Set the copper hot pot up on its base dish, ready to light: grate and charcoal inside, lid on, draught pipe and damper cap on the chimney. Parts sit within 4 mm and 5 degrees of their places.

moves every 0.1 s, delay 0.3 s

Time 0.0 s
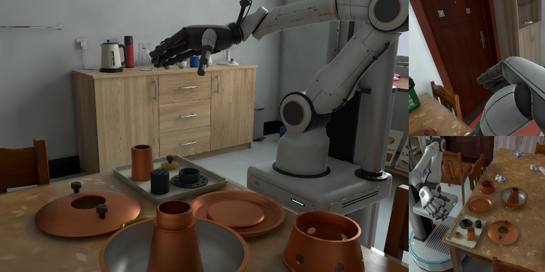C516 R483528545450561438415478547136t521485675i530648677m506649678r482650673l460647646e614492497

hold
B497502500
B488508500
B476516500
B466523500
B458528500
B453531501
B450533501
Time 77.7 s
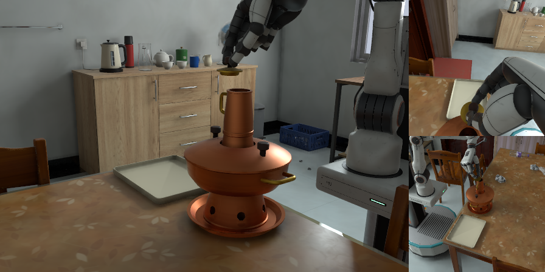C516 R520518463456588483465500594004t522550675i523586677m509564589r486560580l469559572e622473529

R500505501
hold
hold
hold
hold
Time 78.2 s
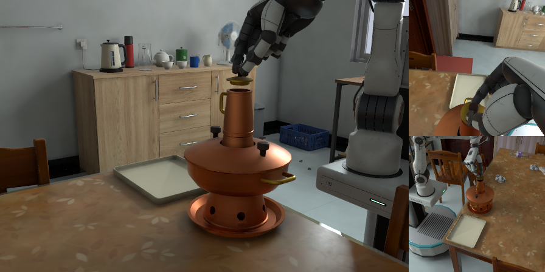C516 R522522458456588483464500593004t522550675i523586677m509564589r486560580l469559572e622473528

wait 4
R500504501
R500508501
R500512501
R500512501
R500507501
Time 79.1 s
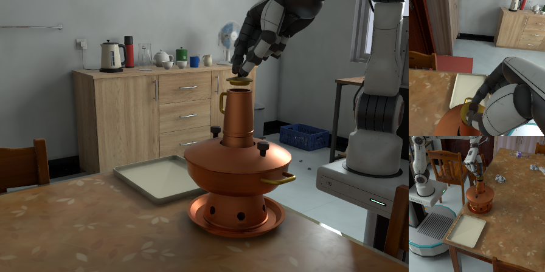C516 R522523458456588482464501593004t522550675i523586677m509564589r486560580l469559572e622473528

R501501501
hold
hold
R500500501t502519494i502482494
R500499501t501506498i501494498
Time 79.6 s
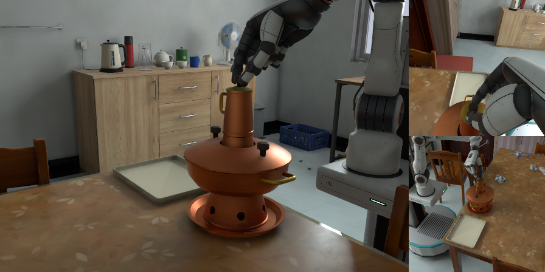C516 R522527458456588482464501593004t522550675i523586677m509564589r486560580l469559572e622473528

Rt500499500i500501500
Rt500499500
Rt500498500i500502500
R500498501t500498500i500502500
R500492502t500497500i500503500
R500485502500500501500t500498500i500502500
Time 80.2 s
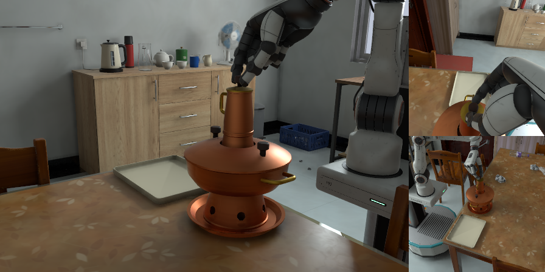C516 R522527458456588482464501593007t522548676i523588677m509564589r486560580l469559572e622473528

R503475503t500495500i500502500m500497505r500500504l501497504
R508469504t500495501i499502501m500499505r500498505l501497508
R517470507t500495501m500499510r500497510l500498505
R525476510i499502501m500500506r500499506l500499503
R526482510t499498500m500500503r500500505l500500502
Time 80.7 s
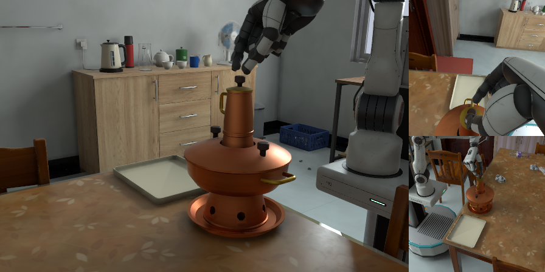C516 R523519459455588482464501593013t522543676i523592677m509562592r486560582l469557575e622473528

R521488509i499500500m500500503r500500503
R514494506m500500503r500500503l501500502
R508497504r500500503l501500502
R504499502m500500503r500499502l501500502
Rm500500503r500499502l500500503
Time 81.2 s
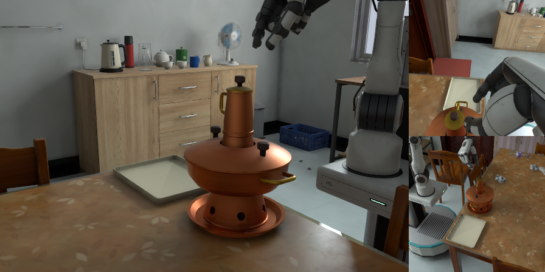C516 R535508464455587482464501593018t521539676i522594678m509562600r486558591l469556581e628472536

Rm500500503
Rm500500503
hold
hold
hold
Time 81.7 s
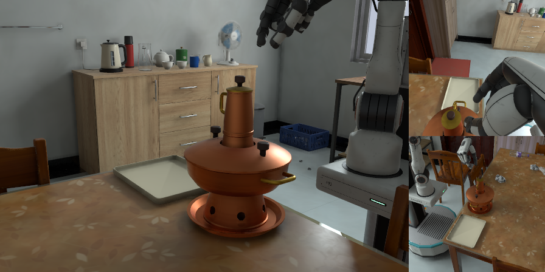C516 R536508464455588482464500593018t521539676i521594678m509561604r486557594l469556584e628472536

hold
hold
hold
hold
hold
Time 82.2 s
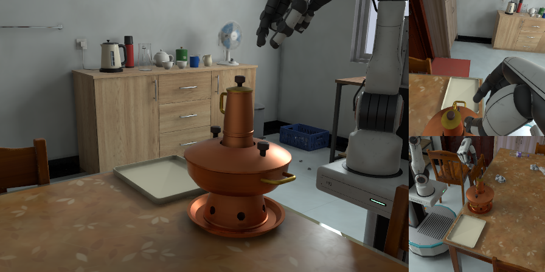C516 R536508464455588482464500593018t521539676i521594678m509561605r486557594l469556584e628472536

done
